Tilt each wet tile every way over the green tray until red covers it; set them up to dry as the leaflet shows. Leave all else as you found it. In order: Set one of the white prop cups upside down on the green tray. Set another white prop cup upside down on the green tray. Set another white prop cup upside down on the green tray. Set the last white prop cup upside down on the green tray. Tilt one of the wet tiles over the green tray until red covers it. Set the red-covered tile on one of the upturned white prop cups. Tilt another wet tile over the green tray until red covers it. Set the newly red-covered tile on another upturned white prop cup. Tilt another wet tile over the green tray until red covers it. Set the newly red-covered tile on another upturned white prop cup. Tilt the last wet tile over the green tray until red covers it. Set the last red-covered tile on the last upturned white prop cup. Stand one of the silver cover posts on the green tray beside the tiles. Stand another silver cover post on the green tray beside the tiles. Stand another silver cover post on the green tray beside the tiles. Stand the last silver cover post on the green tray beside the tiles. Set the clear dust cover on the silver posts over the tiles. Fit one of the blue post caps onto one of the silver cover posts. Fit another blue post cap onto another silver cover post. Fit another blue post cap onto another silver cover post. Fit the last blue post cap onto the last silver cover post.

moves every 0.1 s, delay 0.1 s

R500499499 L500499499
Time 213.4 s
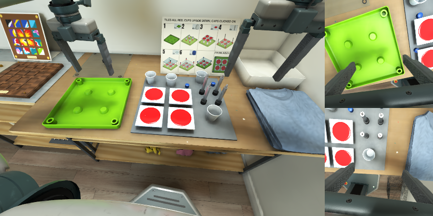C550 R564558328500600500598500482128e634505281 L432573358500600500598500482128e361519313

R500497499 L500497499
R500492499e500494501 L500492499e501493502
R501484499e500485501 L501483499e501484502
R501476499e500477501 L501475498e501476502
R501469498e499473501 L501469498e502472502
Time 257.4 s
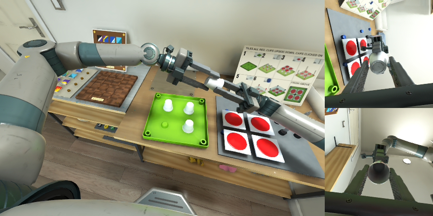C550 R550581349408466518481500402054e649591261 L549580349592534483534406494056e402553347

hold
L499499499500500500497
hold
L499498499500500500497
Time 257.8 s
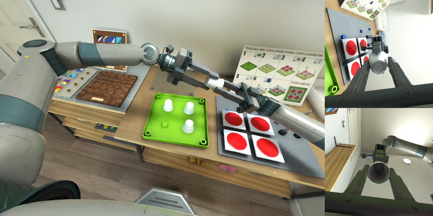C550 R550581349408466518481500402054e649591261 L549580349592534483534406494049e402553347

hold
hold
hold
R499500499500500500514 L499499499
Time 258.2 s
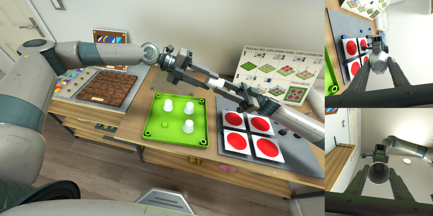C550 R550581349408466518481500402054e649591261 L549580349592535482534406494047e402552347

hold
hold
hold
R501499498 L497498499501500500497
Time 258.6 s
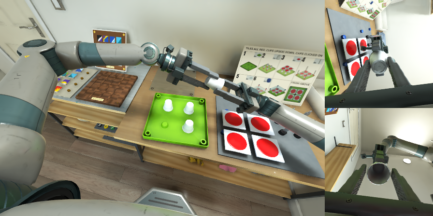C550 R550581349408466518481500402068e649591261 L549580349592534483534406494047e402553347

R510503496 L488495500501500500496e491499497
R520506495501499499500 L478491502501500501509e483498494
R526507493505496492500 L468491501501500506497e479483491
R525507492510491484500 L463497499502500514496e481464490
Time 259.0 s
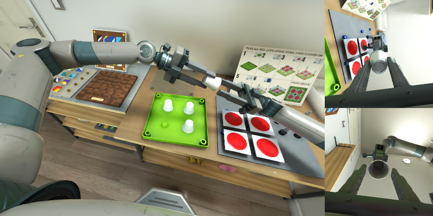C550 R554583348407467517482501402068e649591259 L544579350592535483535406493045e400552346

R522514492516486475500 L459522494504500525500e492444491
R519525492520482469500 L456550489506501536500e508436494
R519532494523480465500 L453568488507500542500e523432496
R520536494523479463500 L450574488508500545500e539435499
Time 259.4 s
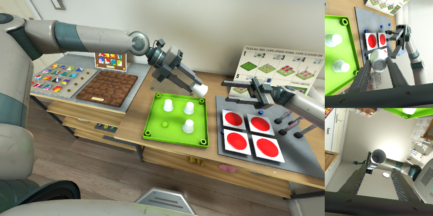C550 R562589345400494497501522402068e651582264 L531588348577562485561422488042e395535343

R522537495523479462500 L448574489508500545500e552443502
R523536495524479463540 L447571489508500545500e565452504
R524536496524479463540 L448568490508500544500e573467507
R526536498524479463537 L452562490508500540500e570491511
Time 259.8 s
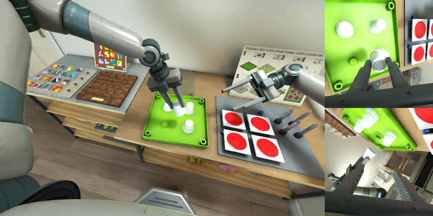C550 R570602343411540478538539416095e649572274 L513614344535593493592464483042e410515342

R527535500524480462500 L463551492506500530500e554509512
R528534501524480462500 L476538495504500520500e535520512
R528532502524480462500 L487523497e519517508
R528530503523479463500 Le508511505
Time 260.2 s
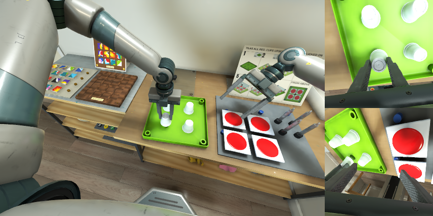C550 R579614343444580477573534441116e647562279 L501631343502600500598498481042e429514345

R528529504523480464500
R527528504521481467500
R522525504518485473500
R516521504513489480500
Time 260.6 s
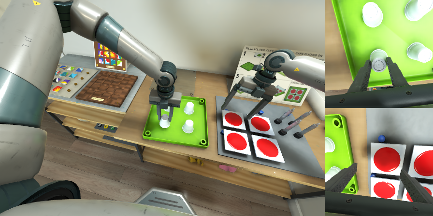C550 R589625344486599492594510467116e647557280 L501633342500600500598500481042e431517347

R508513502508494489500
R503506500503497495500
hold
hold
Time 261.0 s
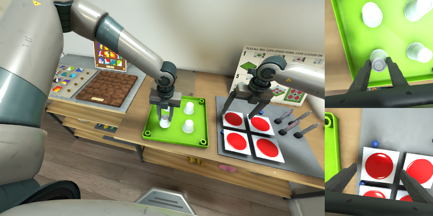C550 R592630345500600500597500475116e647557280 L501633342500600500598500481042e431517347

hold
R499507499e498501503 L498505500
R500515499 L498511501
R500522499 L498515500
R499524500 L499514500
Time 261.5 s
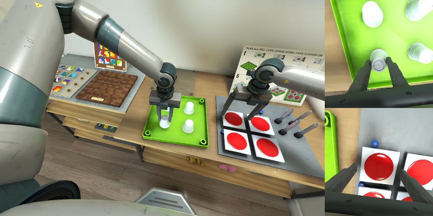C550 R593633345500600500597500475116e647557281 L501635343500600500598500481042e431518347

R499521499 L499510499
R499516499
hold
hold
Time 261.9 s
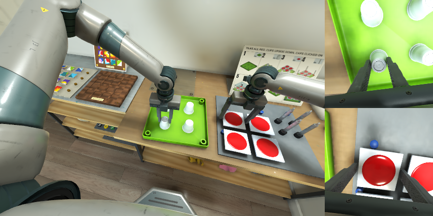C550 R593640345500600500597500475116e646561281 L501637343500600500598500481042e432520348

hold
hold
R499499499
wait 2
R499499499500500500483 L499502500500500500514
hold
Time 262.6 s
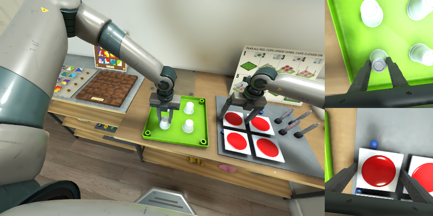C550 R593640345500600500597500475116e646562281 L501637343500600500598500481042e432520348

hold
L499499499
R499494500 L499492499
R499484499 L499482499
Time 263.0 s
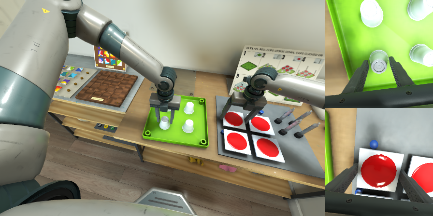C550 R593640345500600500597500475107e646561280 L501638343500600500598500481056e432521348

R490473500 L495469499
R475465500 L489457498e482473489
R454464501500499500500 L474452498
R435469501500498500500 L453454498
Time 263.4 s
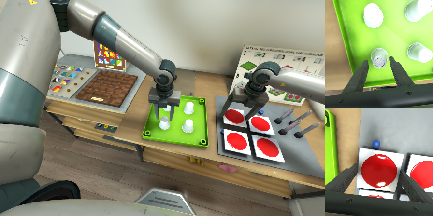C550 R590633345500600500597500475108e645559282 L500629343500600500598500481056e428515346

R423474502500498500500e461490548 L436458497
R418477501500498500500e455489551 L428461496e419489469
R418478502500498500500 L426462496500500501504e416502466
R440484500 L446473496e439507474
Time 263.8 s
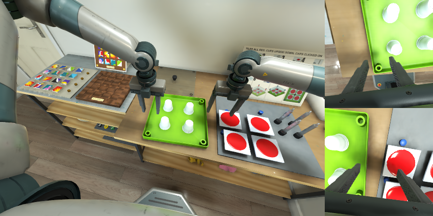C550 R566624347500600500597500477099e634555297 L481615342501600500598500481056e406507337

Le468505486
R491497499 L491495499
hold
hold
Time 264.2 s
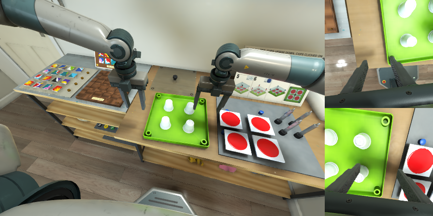C550 R552620347501600500597499478099e626552306 L468608342500600500598500481060e391508330

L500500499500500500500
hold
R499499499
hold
